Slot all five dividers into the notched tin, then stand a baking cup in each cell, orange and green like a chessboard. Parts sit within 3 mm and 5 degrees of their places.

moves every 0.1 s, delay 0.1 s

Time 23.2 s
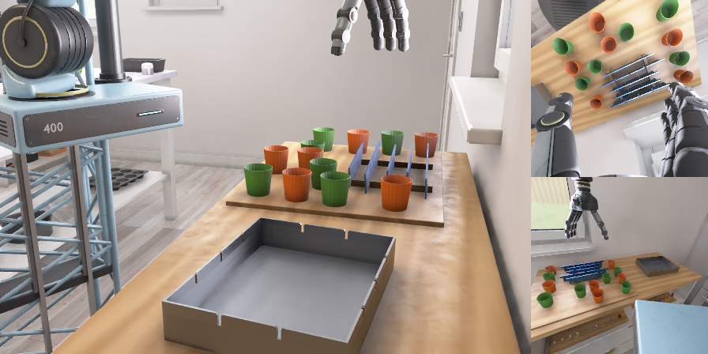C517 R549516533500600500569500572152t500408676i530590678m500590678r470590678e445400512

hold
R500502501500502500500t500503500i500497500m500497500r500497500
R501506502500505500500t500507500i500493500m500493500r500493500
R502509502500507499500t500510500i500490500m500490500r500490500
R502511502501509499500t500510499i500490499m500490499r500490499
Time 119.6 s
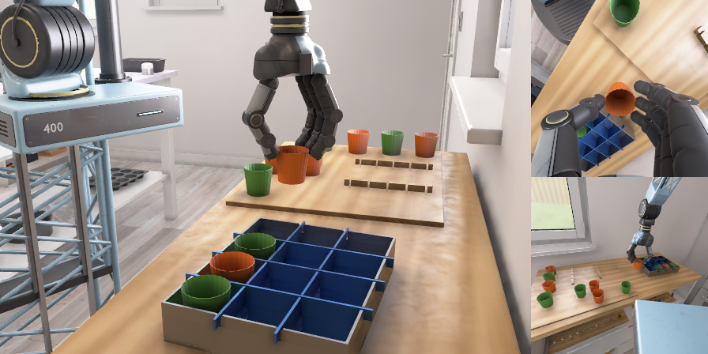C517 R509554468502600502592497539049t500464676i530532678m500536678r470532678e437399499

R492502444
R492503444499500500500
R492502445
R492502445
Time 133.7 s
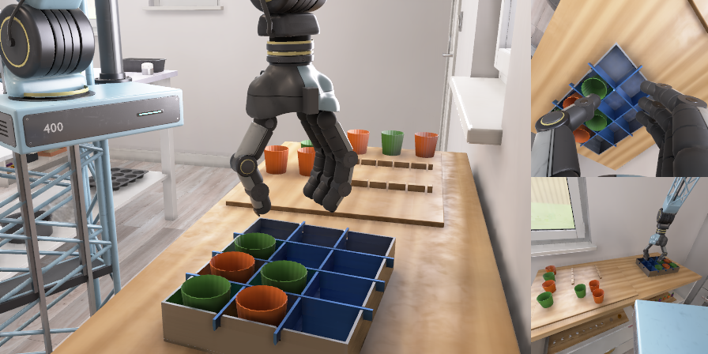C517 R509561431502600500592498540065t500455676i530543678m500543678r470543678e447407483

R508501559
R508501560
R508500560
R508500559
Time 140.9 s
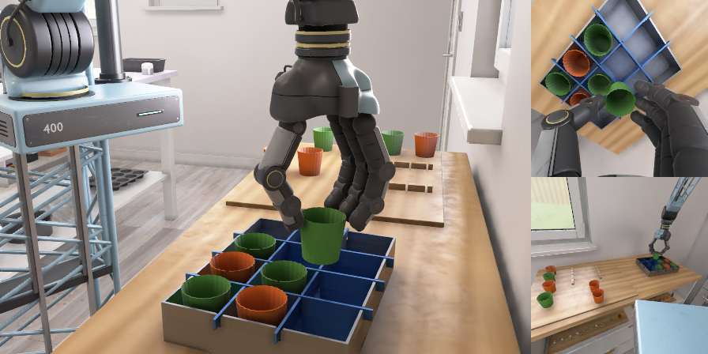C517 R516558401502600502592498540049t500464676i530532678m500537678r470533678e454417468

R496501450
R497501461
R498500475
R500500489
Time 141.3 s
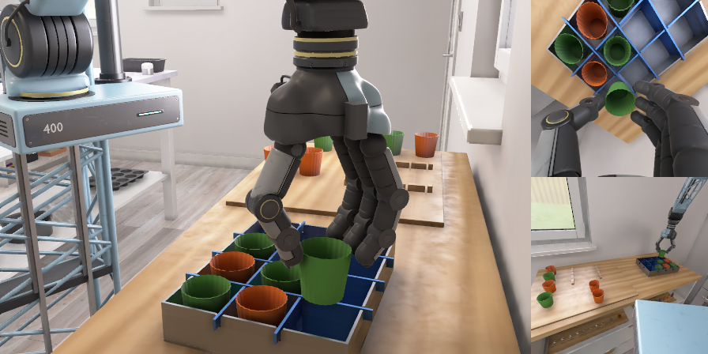C517 R515558382502600502592498540049t500464676i530532678m500537678r470533678e456425457

hold
hold
hold
hold
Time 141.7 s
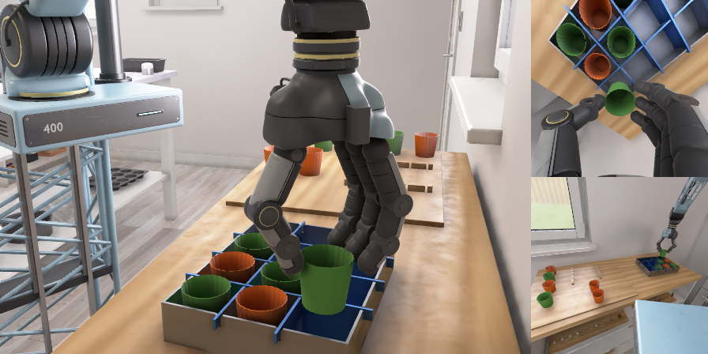C517 R515558378502600501592498540049t500464676i530532678m500537678r470533678e456426456

hold
R500510500
R500521500
R500527500
R500524500
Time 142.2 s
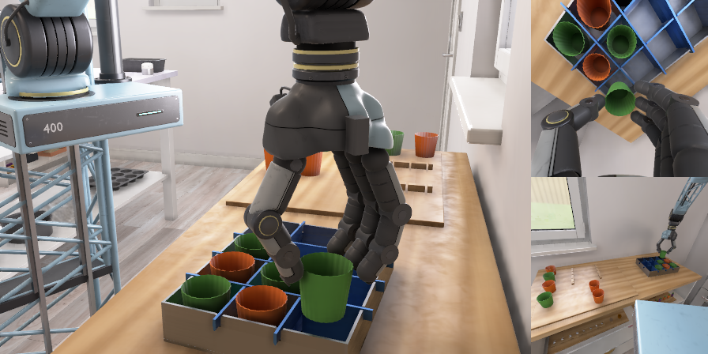C517 R515562378502600501592498539049t500464676i530532678m500537678r470533678e457428454

R499520500
R499517499t500503500m500496499
R500509499t500501500m500499500
Rt500499500m500501500
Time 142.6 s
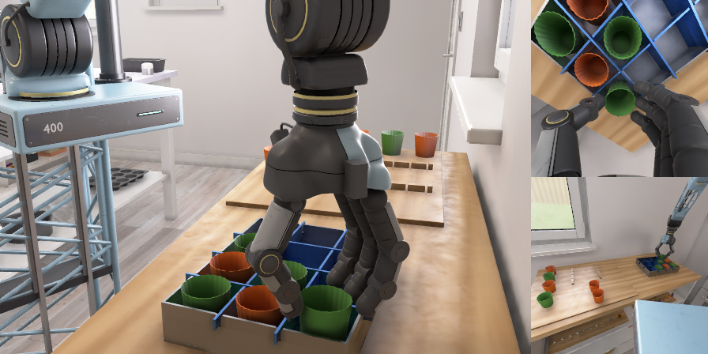C517 R515571378502600501592498540049t500464676i530532678m500537678r470533678e459432452

Ri500501500r500501500
R499500500t500499500i500502500m500501500r500502500
Rt500499500m500501500
Rt500496500i500504500m500503500r500504500
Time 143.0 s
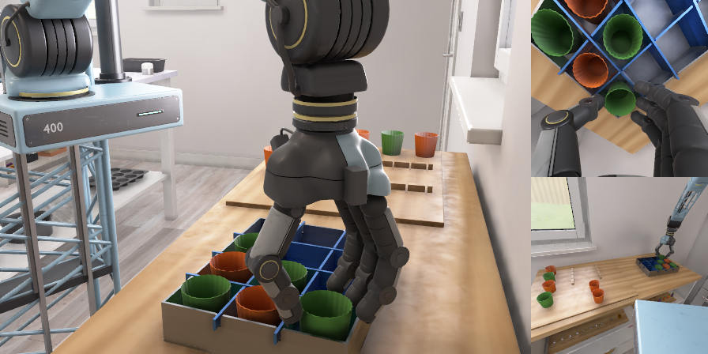C517 R515572378502600501592498540052t500463676i530532678m500538679r470533678e459432451

Rt500493500i500508500m500506500r500507500
Rt500493500i500509500m500506500r500508500
Rm500503500
Rt500497500
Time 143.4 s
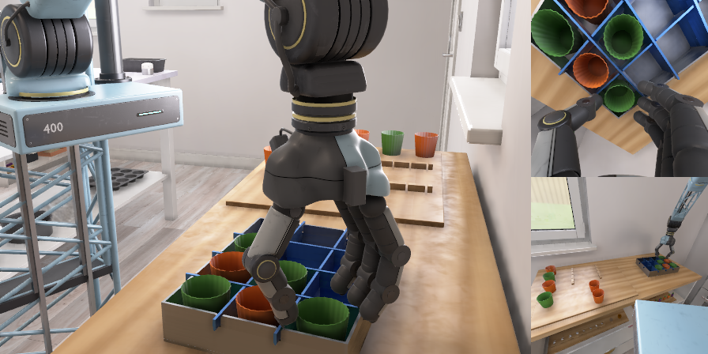C517 R515572378502600501592498540062t500458676i530540678m500543679r470539678e459432451

hold
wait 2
R500488501
R500477504
R501472519
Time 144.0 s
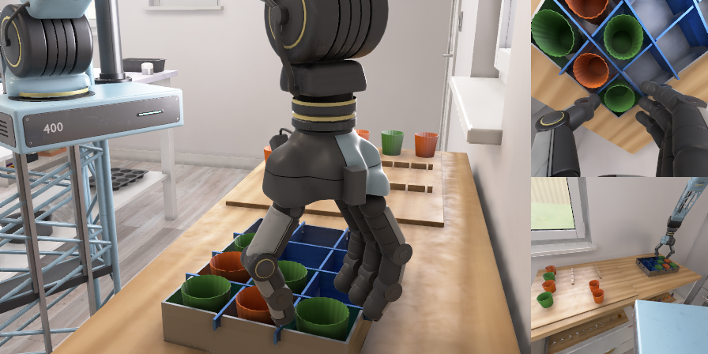C517 R515571378502600501592498539065t500455676i530543678m500544679r470542678e459432452

R502477537e496476529
R504487550
R504494556
R503500557
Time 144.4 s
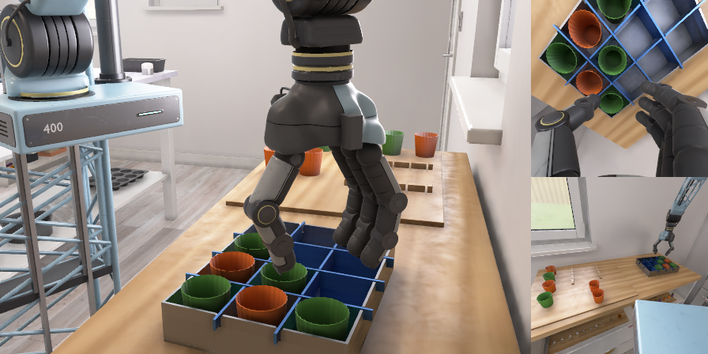C517 R516561390502600501592498540065t500455676i530543678m500544679r470542678e456422462

R503501557
R504501557
R504500557
R503500557
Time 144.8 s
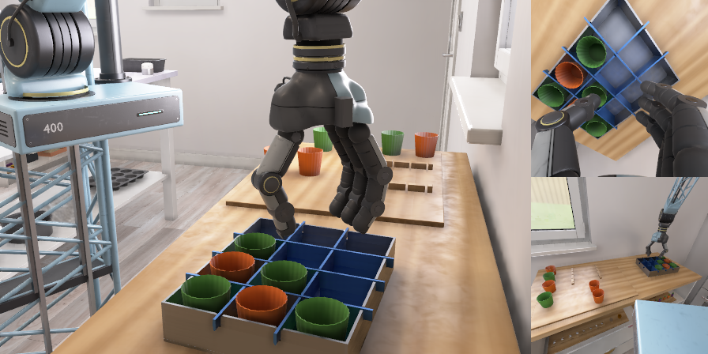C517 R517562413502600501592498539065t500455676i530543678m500544679r470542678e455415474

R503500557
R504500556
R503501557e498490529
R503501557
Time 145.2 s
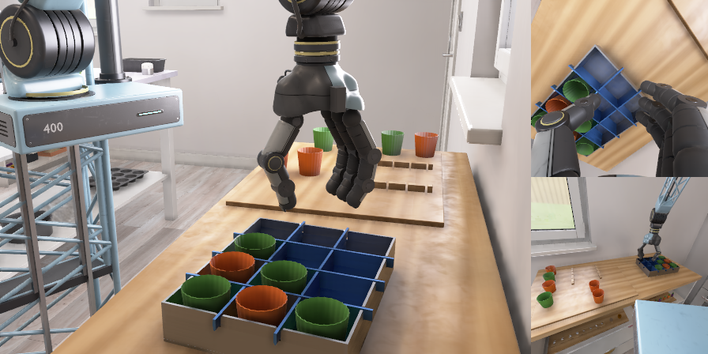C517 R518562437502600501592498540065t500455676i530543678m500544679r470542678e453409486

R503501557
R504500556
R503500557
R504500557
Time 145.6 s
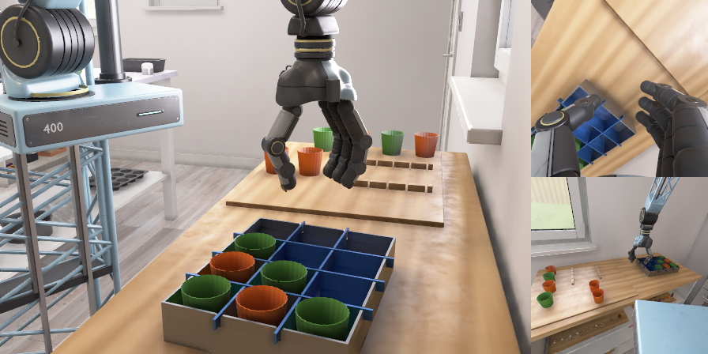C517 R519562460502600501592498539065t500455676i530543678m500544679r470542678e451405497

R503501557
R504501556
R503500557
R503500557
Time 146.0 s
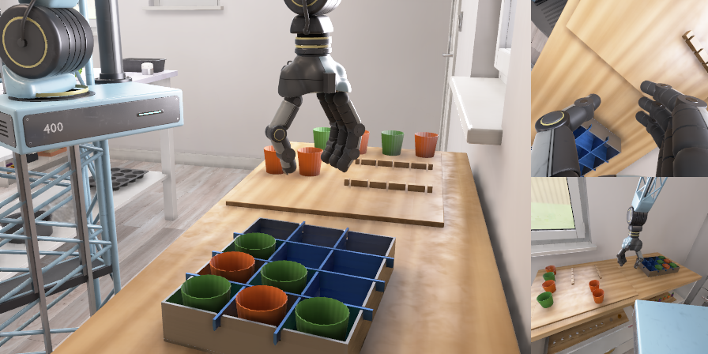C517 R520562483502600501592498539065t500455676i530543678m500544679r470542678e449403507

R503501557
R503501557e500499526
R504500557
R503500557
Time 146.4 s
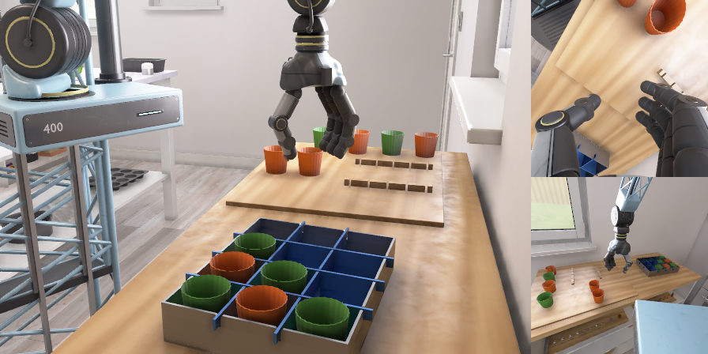C517 R521563506502600501592498540065t500455676i530543678m500544679r470542678e449402517

R503500557
R503501556
R503500554
R503500543
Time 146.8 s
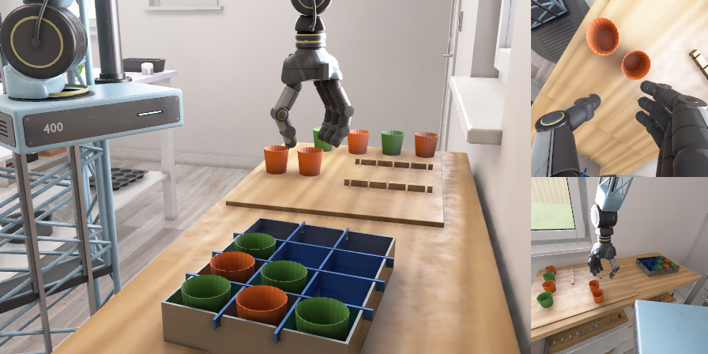C517 R522563529502600501592498539065t500455676i530543678m500544679r470542678e449402527

R502500531
R501500516
R500500506
hold
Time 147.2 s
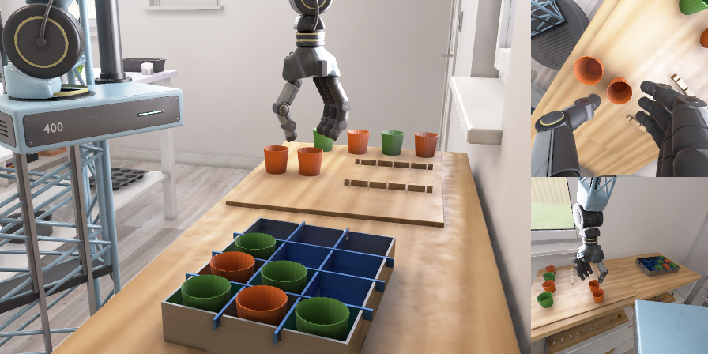C517 R522563543502600501592498540065t500455676i530543678m500544679r470542678e449403533

hold
hold
R499507499
R499514499
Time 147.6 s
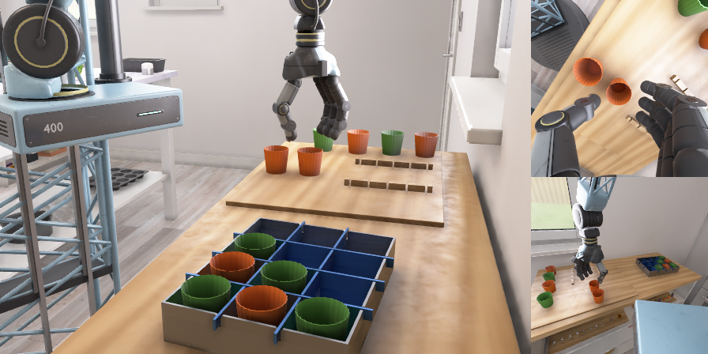C517 R522563543502600501592498540065t500455676i530543678m500544679r470542678e449403533

R500518499
R500517499t500502500i500498500m500498499r500498500
R499515498t500505500i500495500m500494499r500495500
R500513499t500509500i500491500m500491500r500492500
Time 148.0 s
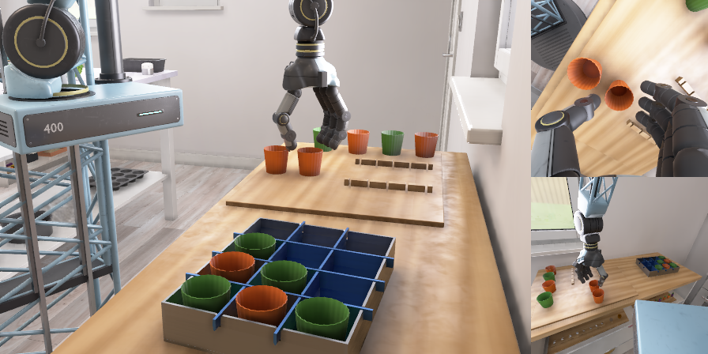C517 R522569543502600501592498540064t500455676i530543678m500543678r470542678e454406533

R500507499t500505500i500495500m500490500r500495500
Rt500505500i500495500m500495500r500495500
Rt500501500i500495500m500499500r500495500
Rt500504499i500498500r500499500
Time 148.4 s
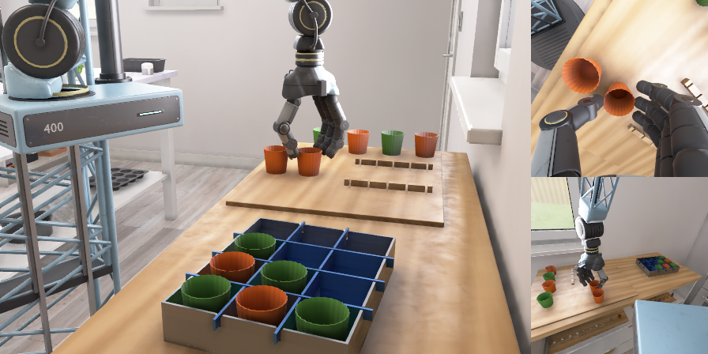C517 R522573543502600501592498540050t500461676i530536678m500535678r470536678e456407533

Rt500505499m500498500
Rt500506499i500499500m500496500r500500499
Rt500504499m500496499r500499500
R500495500m500495499
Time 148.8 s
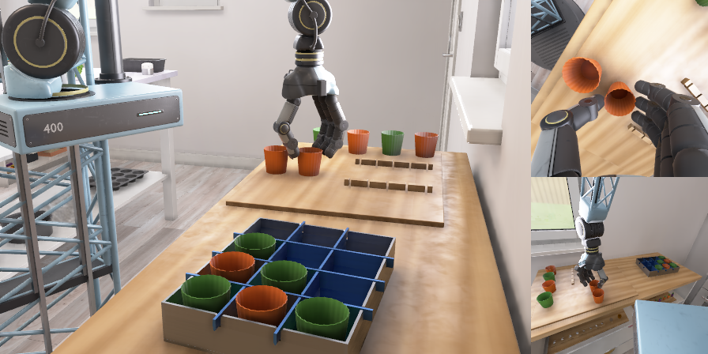C517 R522573542502600501592498540049t500464676i530533678m500536679r470534678e456407533

R500486500m500494499
R500473500
R500460499e470484497
R497459488e467483493
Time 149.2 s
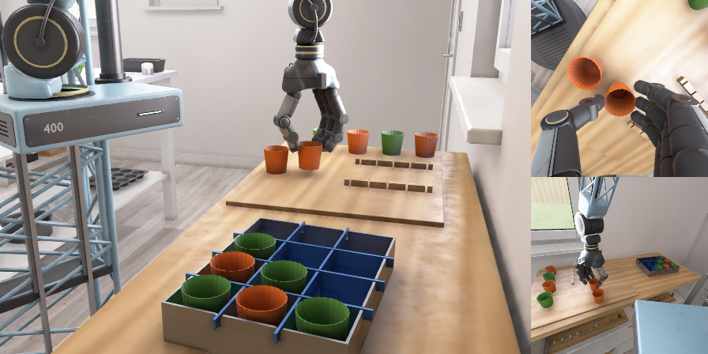C517 R522567543502600501592498540049t500464675i530532678m500536678r470533678e452405532

R493468470
R490482453
R490493447
R489500446
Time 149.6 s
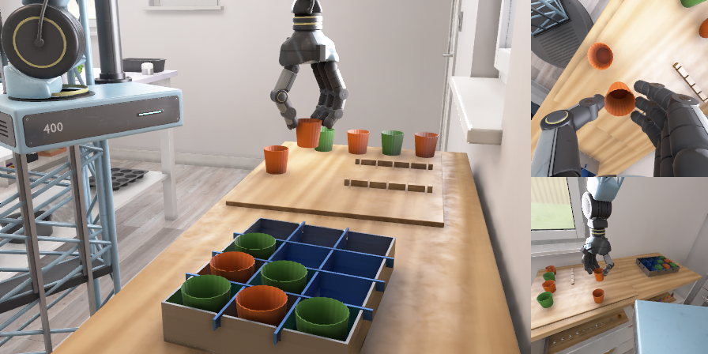C517 R520554532502600501592497540049t500464675i530532678m500536678r470533678e441399527

R488503445
R488503444
R488502445
R488502446
